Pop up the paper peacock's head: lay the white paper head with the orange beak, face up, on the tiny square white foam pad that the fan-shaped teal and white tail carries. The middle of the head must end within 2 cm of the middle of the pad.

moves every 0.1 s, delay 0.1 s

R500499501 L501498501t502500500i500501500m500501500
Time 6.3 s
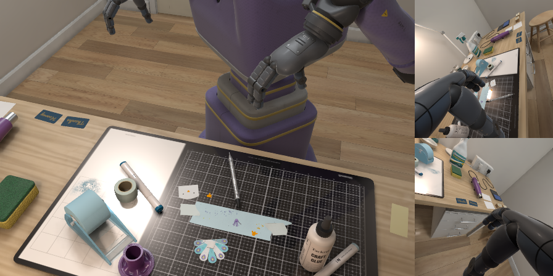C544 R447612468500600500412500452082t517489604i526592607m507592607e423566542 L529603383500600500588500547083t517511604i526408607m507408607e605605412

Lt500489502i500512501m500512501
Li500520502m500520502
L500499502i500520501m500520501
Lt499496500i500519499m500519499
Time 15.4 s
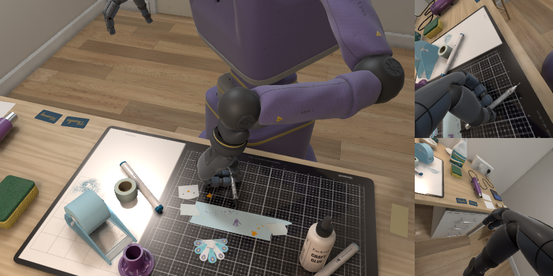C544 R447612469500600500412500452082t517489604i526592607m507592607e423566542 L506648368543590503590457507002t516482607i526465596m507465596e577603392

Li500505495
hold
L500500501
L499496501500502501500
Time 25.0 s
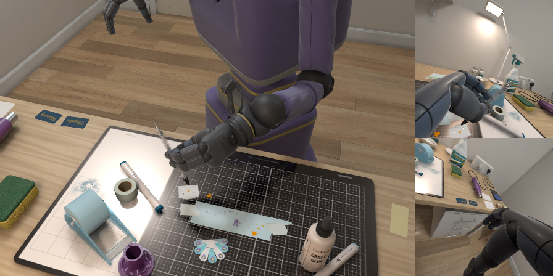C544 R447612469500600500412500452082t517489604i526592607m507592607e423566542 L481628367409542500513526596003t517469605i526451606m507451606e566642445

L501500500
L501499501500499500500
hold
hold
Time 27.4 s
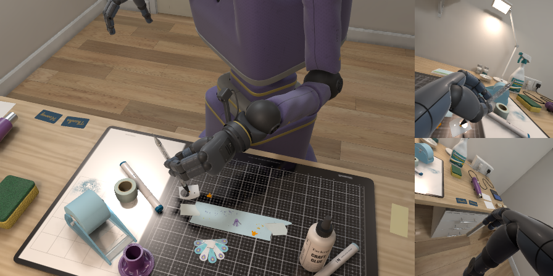C544 R447612469500600500412500452082t517489604i526592607m507592607e423566542 L481632365409541498509524597003t517469605i526451606m507451606e571641443

hold
hold
L501497501
L501495501
L501491501
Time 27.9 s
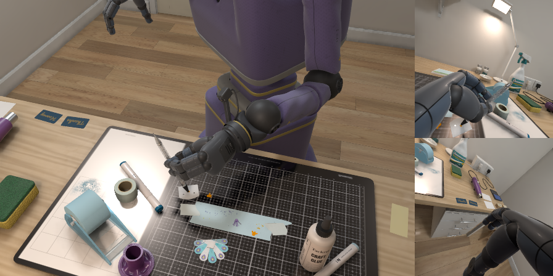C544 R447612469500600500412500452082t517489604i526592607m507592607e423566542 L481632365409541498509524597003t517469605i526451606m507451606e571641443

L500488501500500501500
L500487501
L501489501
L501493501
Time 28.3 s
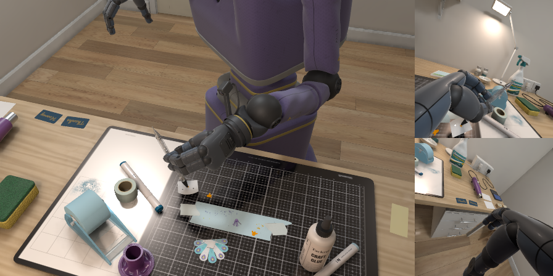C544 R447612469500600500412500452082t517489604i526592607m507592607e423566542 L481628365409541498508524597003t517469605i526451606m507451606e570641442

hold
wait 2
L502497497
L504496492
L506496485
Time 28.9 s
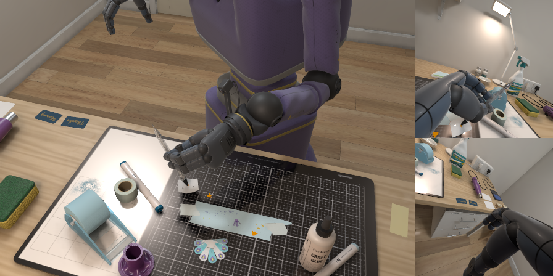C544 R447612469500600500412500452082t517489604i526592607m507592607e423566542 L481627365409541498508524597003t517469605i526451606m507451606e570641441

L509496477
L512497471
L514499467
L514501465
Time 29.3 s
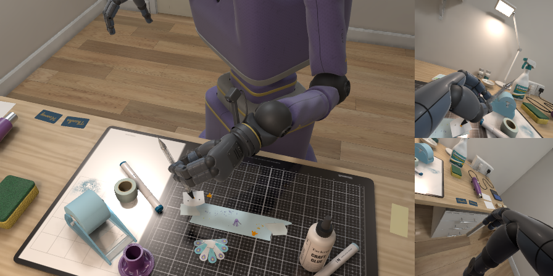C544 R447612469500600500412500452082t517489604i526592607m507592607e423566542 L485626355409541498509524597003t517469605i526451606m507451606e574638433

L513503466
L511503472
L509503479
L507502487
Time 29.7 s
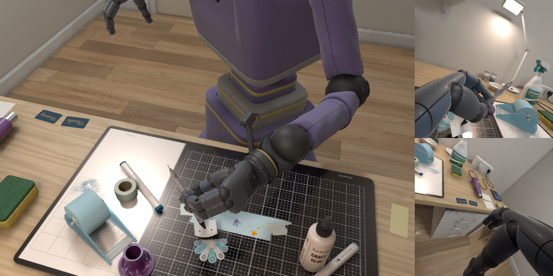C544 R447612468500600500412500452082t517489604i526592607m507592607e423566542 L490628340409541498508523597003t517469605i526451606m507451606e579630421

L504501493
L502499497
hold
hold
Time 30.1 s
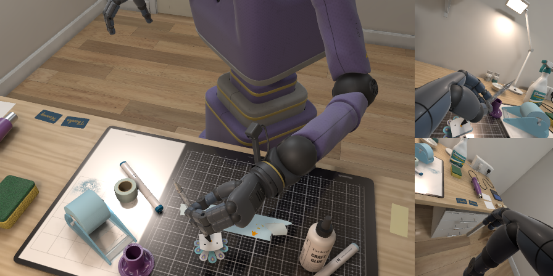C544 R447612469500600500412500452082t517489604i526592607m507592607e423566542 L492629336409541498508523597003t517469605i526451606m507451606e580628417

hold
L500499501
L500500501
L500501502
L501502502
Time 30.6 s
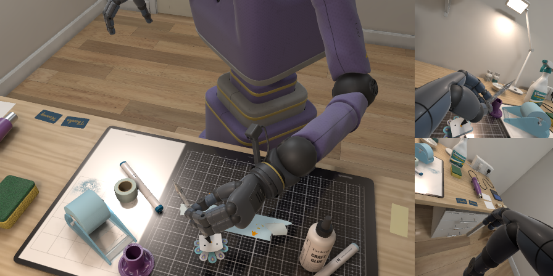C544 R447612469500600500412500452082t517489604i526592607m507592607e423566542 L492629336409541498508523597003t517469605i526451606m507451606e580628417

L501502501
L500501501
hold
L500500502
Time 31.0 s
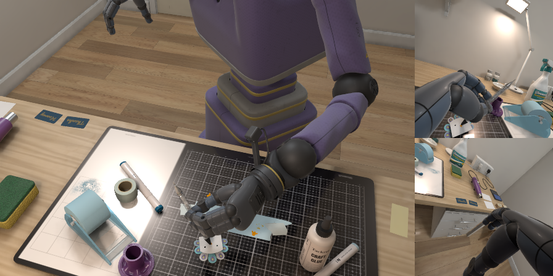C544 R447612469500600500412500452082t517489604i526592607m507592607e423566542 L492631336409541498508524597003t517469605i526451606m507451606e581628417

L501500501
L501501501
hold
L500500501
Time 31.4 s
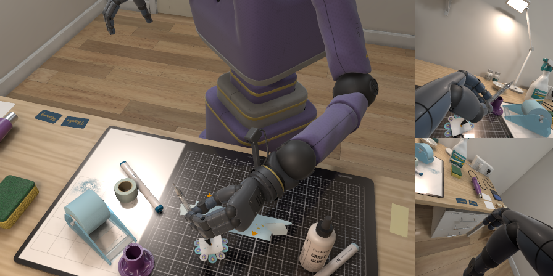C544 R447612469500600500412500452082t517489604i526592607m507592607e423566542 L492632336409541498508524597003t517469605i526451606m507451606e581628417

L501501501
L501498501
hold
hold
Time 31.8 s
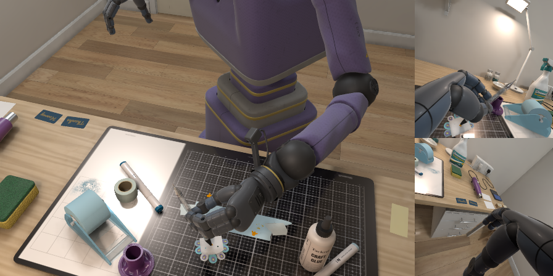C544 R447612469500600500412500452082t517489604i526592607m507592607e423566542 L492632336409541498508524597003t517469605i526451606m507451606e581627417

hold
hold
hold
L500496501
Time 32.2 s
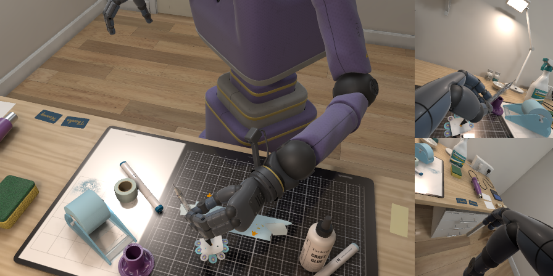C544 R447612469500600500412500452082t517489604i526592607m507592607e423566542 L492632336409541498508524597003t517469605i526451606m507451606e581628417

L500494501
L501491501
L501488502
L500487502
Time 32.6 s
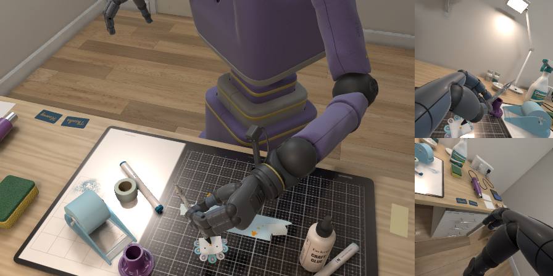C544 R447612469500600500412500452082t517489604i526592607m507592607e423566542 L492629336409541498508523597003t517469605i526451606m507451606e581628417

L500488501
L501492501
hold
hold
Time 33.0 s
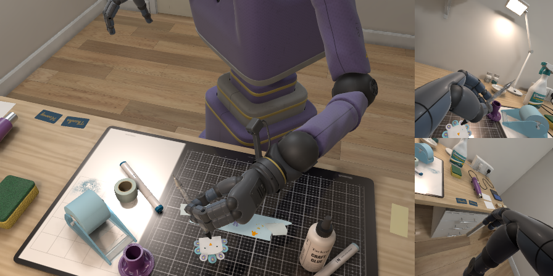C544 R447612469500600500412500452082t517489604i526592607m507592607e423566542 L492626336409541498508524597003t517469605i526451606m507451606e580628417

hold
L500497503499502499500
L500496506497504497500
L501494510495507493500
L502494513494510490500
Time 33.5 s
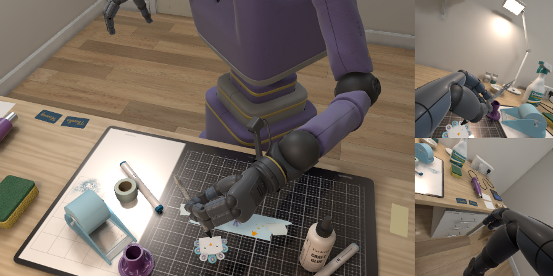C544 R447612469500600500412500452082t517489604i526592607m507592607e423566542 L492626337410543500512525596003t517469605i526451606m507451606e582626416

L502494515493512489500
L502495515492513489500
L503496515492512489500t504470485m500514493
L504497515493512490500
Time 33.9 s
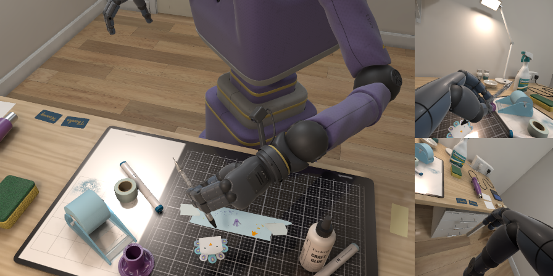C544 R447612469500600500412500452082t517489604i526592607m507592607e423566542 L493625343418557509532531589003t517469605i526451606m507451606e590618411

L505498515493512490500
L505498515492512489500
L505499516492512489500
L505500516493512489500
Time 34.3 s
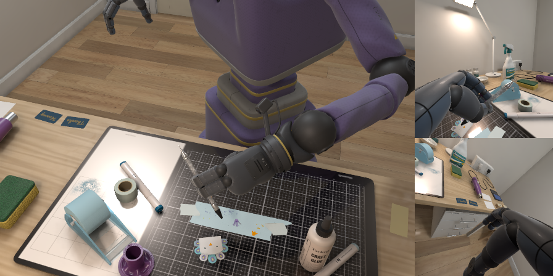C544 R447612469500600500412500452082t517489604i526592607m507592607e423566542 L495625349431571515552534578003t517470605i526451606m507451606e594612408

L506500515493512489500
L507501514493512489500
L507502515492512490500
L507502515492512490500
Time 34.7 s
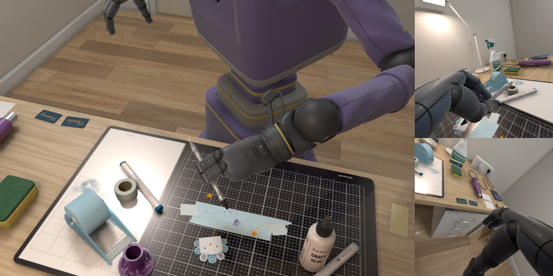C544 R447612469500600500412500452082t517489604i526592607m507592607e423566542 L498626355447583518571531563003t517470605i526451606m507451606e597606405

L508503514493512489500
L508503514493512489500
L509505514493512489500
L509506513492512489500
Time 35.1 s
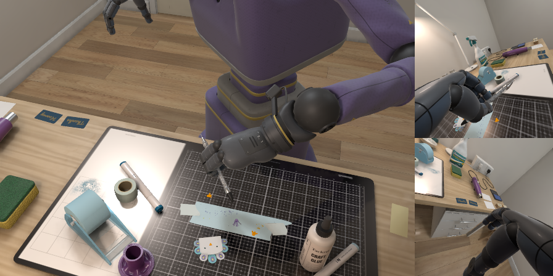C544 R447612469500600500412500452082t517489604i526592607m507592607e423566542 L501629361464592516585525545003t517470605i526451606m507451606e600601404

L509507512492512489500
L509509512493512489500
L509512511493512489500
L509515510493511490500
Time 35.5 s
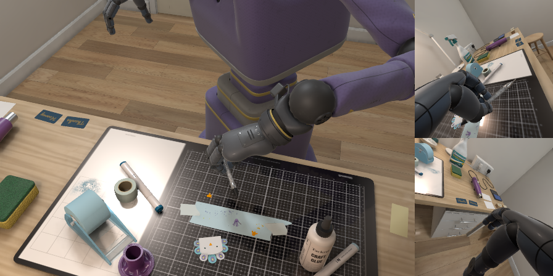C544 R447612469500600500412500452082t517489604i526592607m507592607e423566542 L506633366483598510595514526003t517470605i526451606m507451606e601597402

L508517508494510491500
L506517506495508493500
L504513503496505495500
L503509502498503497500
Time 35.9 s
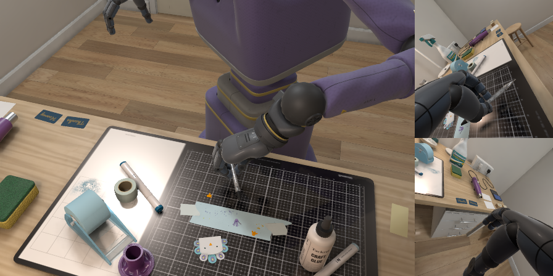C544 R447612469500600500412500452082t517489604i526592607m507592607e423566542 L509641369497600502599503511003t517470605i526451606m507451606e600594400

L502505502
L500502502
L500501501
hold
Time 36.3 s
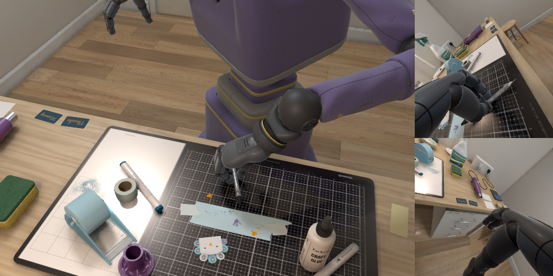C544 R447612469500600500412500452082t517489604i526592607m507592607e423566542 L510644369500600500600500508003t517470605i526451606m507451606e600594400

hold
hold
Lt502484494i500512494m500507497
Lt500499500i500499500m500499500
Lt500502500i500498500m500498500
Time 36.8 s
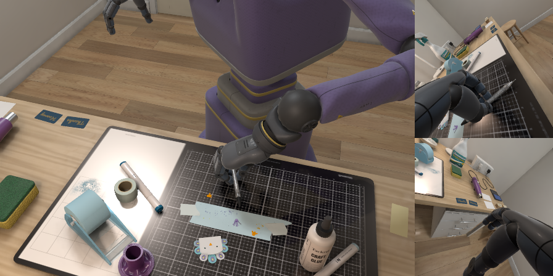C544 R447612469500600500412500452082t517489604i526592607m507592607e423566542 L510645369500600500600500508004t517470605i526451606m507451606e600594400

Lt500504500i500496500m500496500
Lt500510500i500490500m500490500
Lt500519500i500482500m500482500
Lt500514500i500486500m500486500
